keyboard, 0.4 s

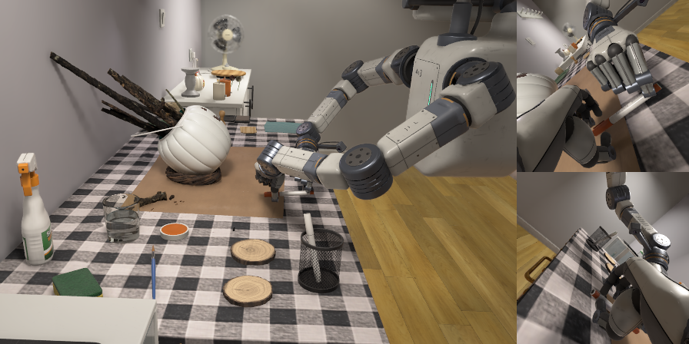R 144 472 1165, -16 86 -49, -2 -50 -87, 1, tips 18 33 109, 19 55 109, 7 45 63, -10 43 56, -22 42 51. L 60 474 1166, 0 95 30, 0 30 -95, 16, tips 17 -25 107, 17 -69 108, 6 -43 74, -10 -41 65, -21 -39 60. Camera 507, 1 33 94, 100 -3 0

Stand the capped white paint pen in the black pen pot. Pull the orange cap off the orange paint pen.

R> x1 L> d3 f11 w9 e4 l5 x5 thumb 0 -3 -1 index 0 5 -1
